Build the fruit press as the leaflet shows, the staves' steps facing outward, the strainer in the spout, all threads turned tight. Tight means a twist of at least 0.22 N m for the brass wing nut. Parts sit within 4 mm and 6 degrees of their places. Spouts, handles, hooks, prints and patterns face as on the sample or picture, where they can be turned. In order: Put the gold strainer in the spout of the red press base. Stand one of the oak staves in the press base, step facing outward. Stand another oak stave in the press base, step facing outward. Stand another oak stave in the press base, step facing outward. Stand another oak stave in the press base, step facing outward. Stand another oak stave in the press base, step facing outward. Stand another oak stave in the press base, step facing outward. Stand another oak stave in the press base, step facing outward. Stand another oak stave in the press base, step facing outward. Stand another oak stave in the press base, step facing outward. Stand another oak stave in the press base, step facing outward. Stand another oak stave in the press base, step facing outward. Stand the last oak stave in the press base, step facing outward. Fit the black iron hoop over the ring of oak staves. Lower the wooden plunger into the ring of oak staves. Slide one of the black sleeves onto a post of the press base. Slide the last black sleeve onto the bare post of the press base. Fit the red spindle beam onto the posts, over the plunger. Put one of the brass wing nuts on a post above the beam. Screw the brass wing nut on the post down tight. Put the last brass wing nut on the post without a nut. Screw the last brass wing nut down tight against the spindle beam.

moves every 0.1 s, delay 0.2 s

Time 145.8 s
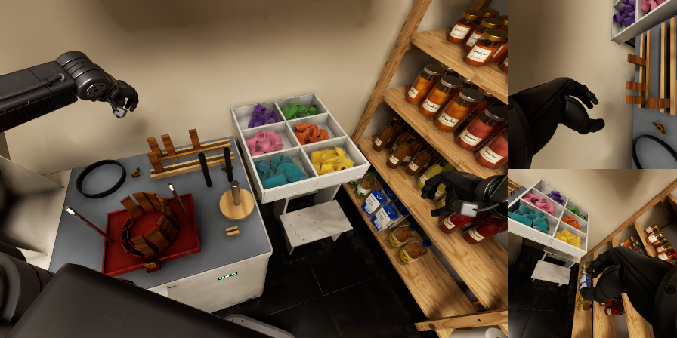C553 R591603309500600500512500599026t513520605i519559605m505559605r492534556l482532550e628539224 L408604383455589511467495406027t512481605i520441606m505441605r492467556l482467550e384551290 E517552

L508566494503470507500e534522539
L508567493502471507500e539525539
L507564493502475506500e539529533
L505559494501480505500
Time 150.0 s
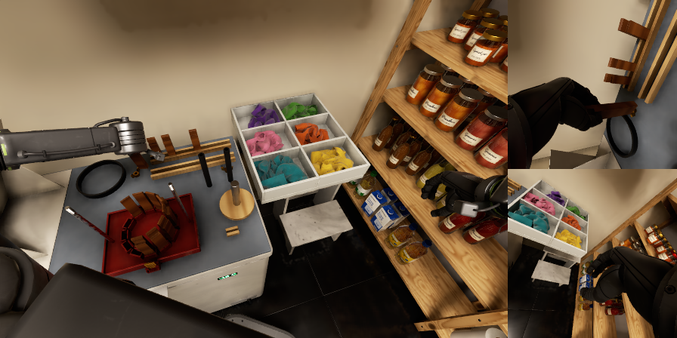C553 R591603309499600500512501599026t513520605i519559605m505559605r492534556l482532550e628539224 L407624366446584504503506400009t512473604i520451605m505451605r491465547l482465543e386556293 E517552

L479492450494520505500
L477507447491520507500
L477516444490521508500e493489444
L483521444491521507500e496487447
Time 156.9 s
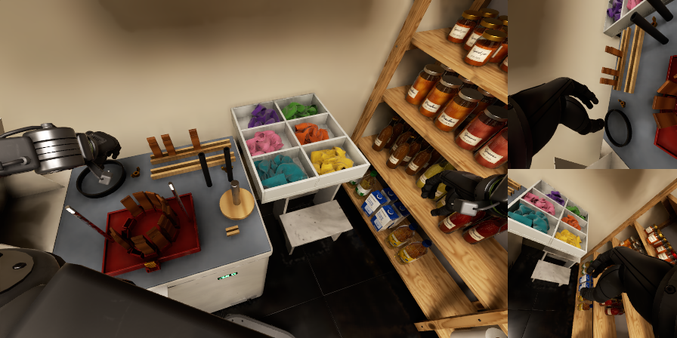C552 R591603310500600500512500599026t513520605i519559605m505559605r492534556l482532550e628538225 L407611347457590511477501403027t512481604i520440606m505441605r492466556l482468550e376540267 E517552

L534503555499489500500e534542562
L529508553499488499500e538533557
L518518551501487497500
L507529548502487495500
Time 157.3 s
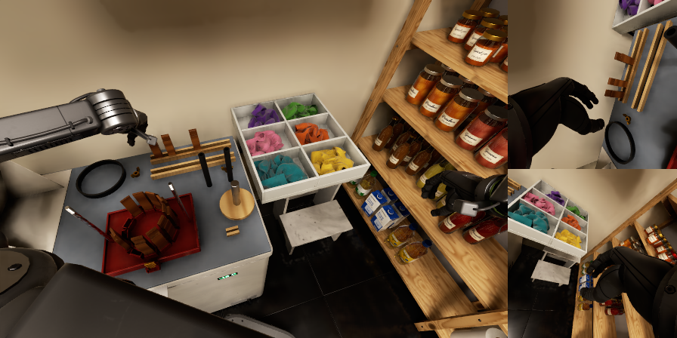C553 R591603309500600500512500599026t513520605i519559605m505559605r492534556l482532550e628538224 L420611366457590502491498400027t512481604i520440606m505441605r492466556l482468550e384558289 E517552

L496539546503486493500
L489546543504485491500
L485549541504485491500
L485550538504486492500
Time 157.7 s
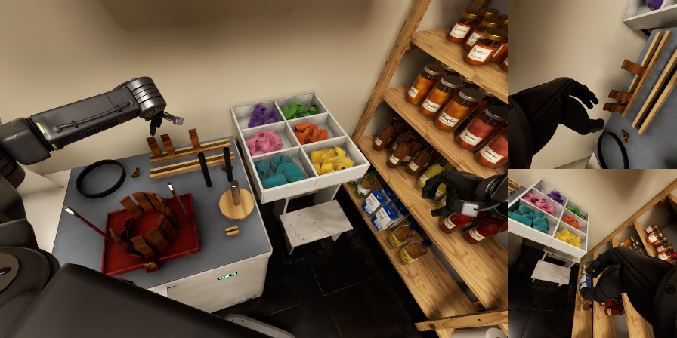C553 R591603309499600500512500599026t513520605i519559605m505559605r492534556l482532550e627538224 L424620384463593495507497400027t512481604i520440606m505441605r492466556l482468550e396567303 E517552

L488549531504489493500
L491546523504491495500
L494540513
L496532506
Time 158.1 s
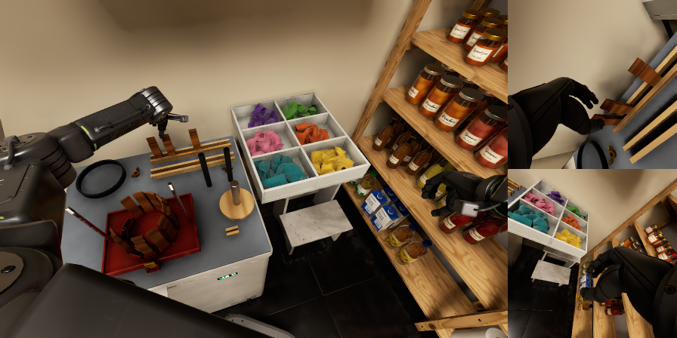C553 R591603309500600500512500599026t513520605i519559605m505559605r492534556l482532550e627538224 L420638398474596492524498403027t512481604i520440606m505441605r492466556l482468550e408576311 E517552

L497522501
L498513500
L499506499501500500500
hold
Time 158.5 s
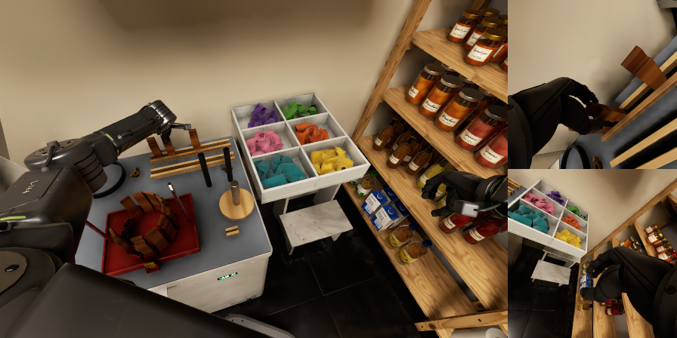C553 R591603309499600500512500599026t513520605i519559605m505559605r492534556l482532550e627538224 L418650402477597492529499404027t512481604i520440606m505441605r492466556l482468550e417581313 E517552

hold
hold
hold
Lt501498500i500504500m500503500
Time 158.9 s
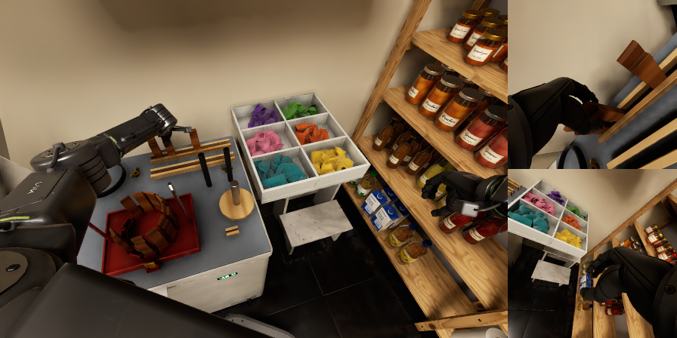C553 R591603309499600500512500599026t513520605i519559605m505559605r492534556l482532550e627538224 L418652402477597493529500404027t512481604i520440606m505441605r492466556l482468550e418582313 E517552

Lt501495500i500506500m500505500
Li500506500m500505500
Lt500496500i500507500m500505500
Lt500497500i500506500m500505500
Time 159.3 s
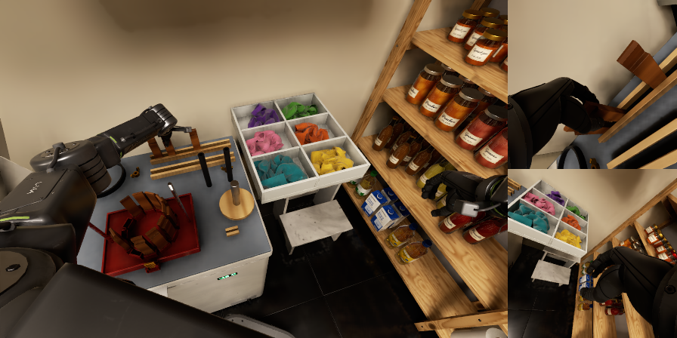C553 R591603309499600500512500599026t513520605i519559605m505559605r492534556l482532550e627538224 L418652402477597493529500404020t513477604i520445606m505444605r492466556l482468550e418582313 E517552

Lt500497500i500507499m500505500
Lt500496500i500507499m500505500
Lt500501500i499501500m500505500
Lt500497499i499502499m500501499
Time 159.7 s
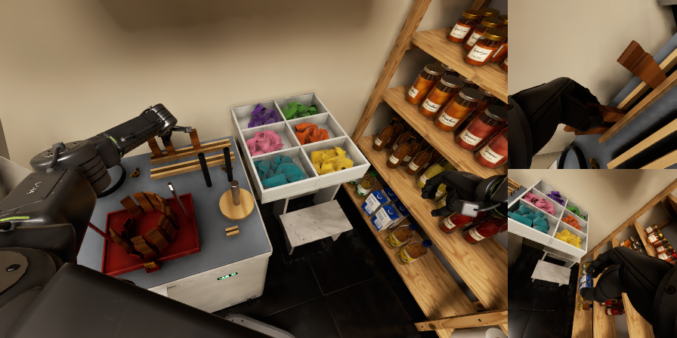C553 R591603309499600500512500599026t513520605i519559605m505559605r492534556l482532550e627538224 L418652402477597493529500404012t513475605i521451606m505450606r492466556l482468550e417582313 E517552

Lt501491497i499504498m500502498r500500499
Lt501485496i499506498m500504498r500500497l500500498
Lt501485495i498507497m500506497l501500498
Lt501486496i498508497
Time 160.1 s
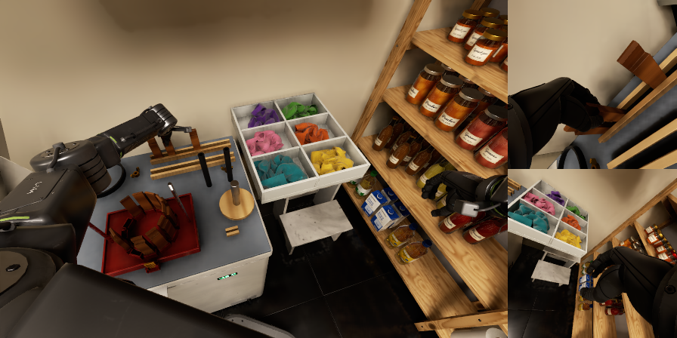C553 R591603309499600500512500599026t513520605i519559605m505559605r492534556l482532550e627538224 L418652402477597493529500404010t513475604i520452605m505451605r492466555l482468550e417582313 E517552

Lr500500498l501499498
Lr500500498
Lr500500498l500500498
hold
Lr500500498l500500498
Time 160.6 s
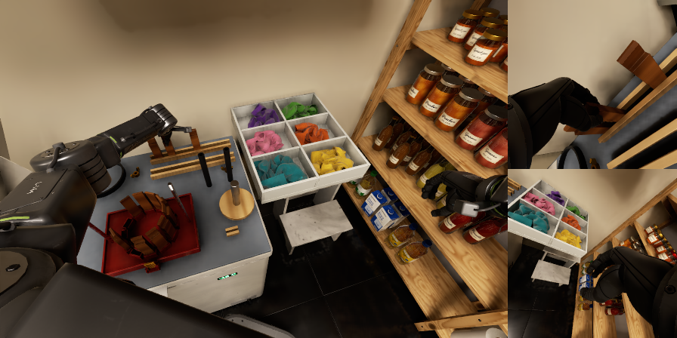C553 R591603309499600500512500599026t513520605i519559605m505559605r492534556l482532550e627538224 L418652402477597493529500404009t513474604i520452605m506452605r492466551l483467546e418582313 E517552

L500498499
L500496499
L500492498r500499498l500499499
L500483496500502500500
L499473492499505501500
L498462484498511502500
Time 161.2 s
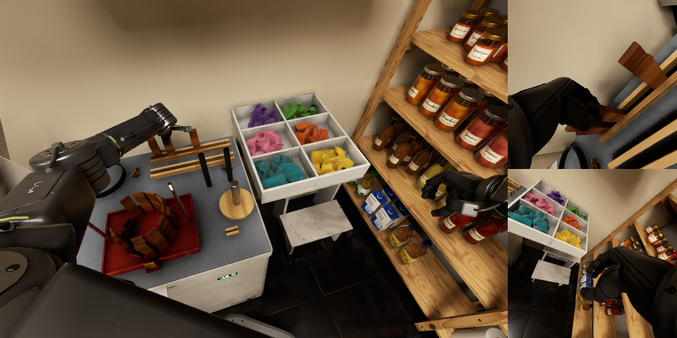C553 R591603309499600500512500599026t513520605i519559605m505559605r492534556l482532550e627538224 L418651402477597493529500404009t513474604i520452605m506452605r492466549l482467544e417582313 E517552

L497453476497516503500
L497447468496522504500
L496444463494525504500
L496444460494528505500
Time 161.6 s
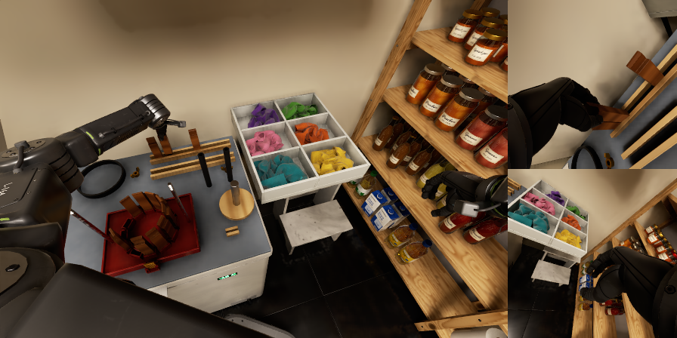C553 R591603309499600500512501599026t513520605i519559605m505559605r492534556l482532550e627538223 L418639397474596494518499402009t513474604i520452605m506452605r492466548l482466543e406576308 E517552

L494447459494529505500
L491457458494529504500
L485469457494530502500
L478485455495531500500
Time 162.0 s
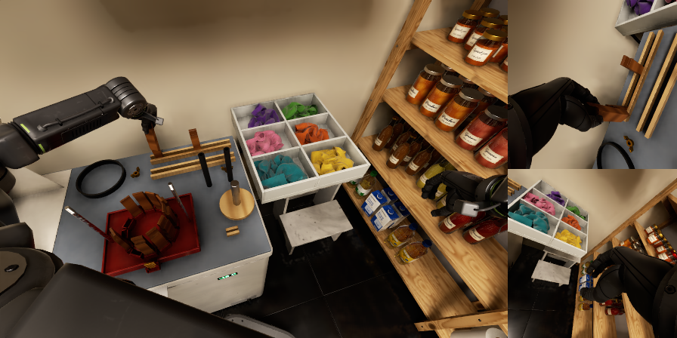C553 R591603309499600500512501599026t513520605i519559605m505559605r492534556l482532550e628538224 L416620385467594498486493401009t513474604i520452605m506452605r492466548l482466543e390564297 E517552

L472499453495532498500
L468509453496532497500
L466513453496532497500
L465515453496531497500
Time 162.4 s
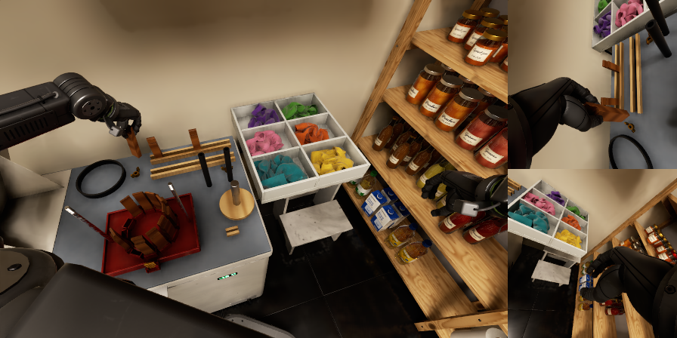C553 R591603309499600500512501599026t513520605i519559605m505559605r492534556l482532550e627538224 L410613369466594505450487414009t513474604i520452605m506452605r492466548l482466543e380552282 E517552

L465515454497531497500
L465514454497531497500i499507498r500499499l500499499e495490475
L465514455497532496500e496498479
L469515455497532496500e496505483
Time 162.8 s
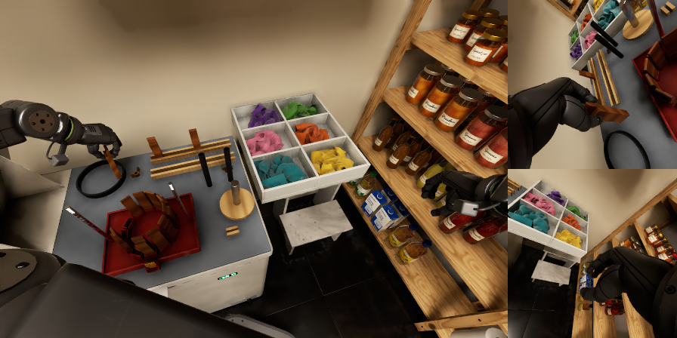C552 R591603310499600500512500599026t513520605i519559605m505559605r492534556l482532550e628538224 L398619353473595513421485440009t513474604i520452605m506452605r492466548l482466543e376542270 E517552

L477516457498532495500e498505490
L494518462499531494500e499505495
L512521467500531493500e500507503
L529523474501529492500e500510508
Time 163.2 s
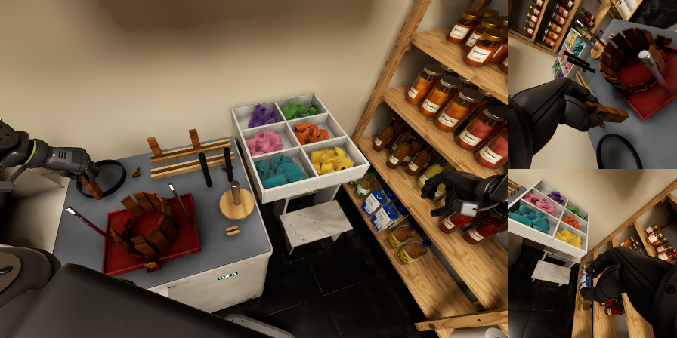C552 R591603310499600500512500599026t513520605i519559605m505559605r492534556l482532550e628538225 L388624338483597519404488475009t513474604i520452606m506452605r492465547l482465542e375542263 E517552

L538525480501525492500
L535524486501519493500
L526522490501513495500
L514516494501508497500
